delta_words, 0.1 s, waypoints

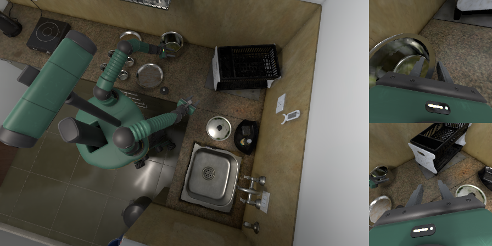R 54 1081 394, 45 65 62, 81 0 -59, 46. L -118 1353 930, 70 65 28, 8 32 -94, 40. Base. Camera 1445, -1 98 21, 100 1 0

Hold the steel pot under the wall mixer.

R right 0 tipaway 0 open 1 L right 5 down 4 away 2 tipaway 0 B500500500
